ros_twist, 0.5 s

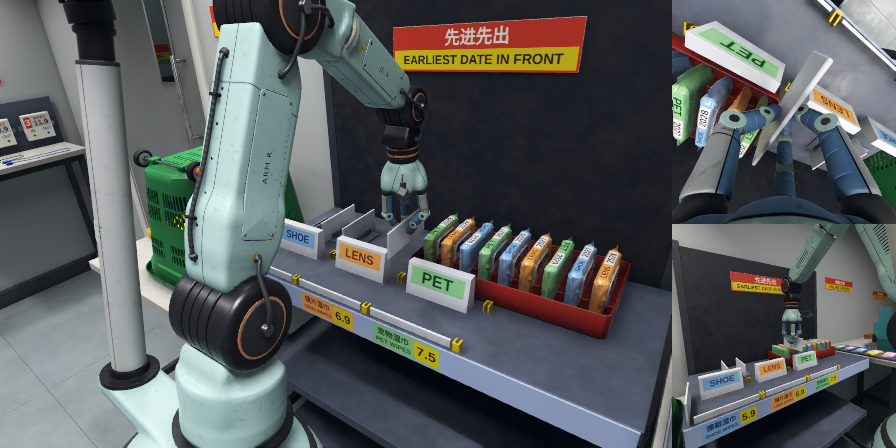R 413 26 148, 5 1 -100, -3 100 1, 0, tips 0 -11 146, 5 4 146, -5 4 146. Base. Camera -287 -429 556, 66 62 -43, 65 -75 -8

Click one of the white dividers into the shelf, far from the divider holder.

twist: {linear: {x: -0.079, y: -0.256, z: -0.008}, angular: {x: -0.01, y: -0.04, z: -0.01}}
gripper: {position: 0.024}
thumb: {thumb_x: 0.000, thumb_y: 0.000, thumb_z: 0.000}
index: {index_x: 0.000, index_y: 0.000, index_z: 0.000}
middle: {middle_x: 0.000, middle_y: 0.000, middle_z: 0.000}
cmd_vel: {linear: {x: 0.000, y: 0.000}, angular: {z: 0.000}}
